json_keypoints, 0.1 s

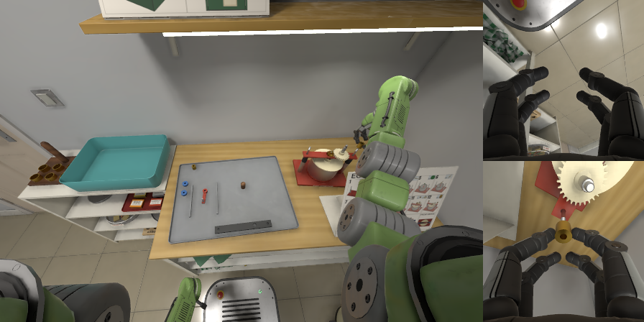R 611 -590 1100, 8 -19 -98, 92 40 0, 18, tips 19 -16 147, 18 17 147, -18 10 144, -18 -12 145. L 130 255 546, -9 24 -97, -83 51 21, 40, tips 18 28 147, 18 -28 147, -18 -28 147, -18 28 147. Base. Camera 109 -7 1620, 64 -4 -77, -7 -100 0
{"right": {"points": [601.8, -567.3, 1217.9, 593.8, -597.0, 1100.4, 628.5, -582.1, 1100.3], "thumb": [18.8, -16.3, 146.8], "index": [18.4, 17.4, 147.2], "middle": [-18.4, 10.3, 144.5], "ring": [-18.4, -11.6, 144.7]}, "left": {"points": [141.2, 225.8, 662.1, 104.9, 269.9, 552.4, 154.8, 239.4, 539.9], "thumb": [18.4, 28.1, 146.7], "index": [18.4, -27.8, 146.5], "middle": [-18.4, -27.8, 146.5], "ring": [-18.4, 27.7, 146.5]}, "base": [0.0, 0.0, 0.000]}

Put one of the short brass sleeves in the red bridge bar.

{"right": {"points": [601.2, -567.5, 1210.5, 600.1, -594.2, 1093.0, 620.9, -585.2, 1092.9], "thumb": [18.8, -11.8, 145.4], "index": [19.4, 11.2, 145.0], "middle": [-18.4, 10.7, 144.6], "ring": [-18.4, -11.8, 144.7]}, "left": {"points": [141.3, 225.9, 662.0, 105.0, 270.0, 552.3, 154.8, 239.6, 539.9], "index": [18.4, -27.6, 146.7], "middle": [-18.4, -27.6, 146.7], "ring": [-18.4, 28.3, 146.7]}, "base": [0.0, -0.2, 0.000]}
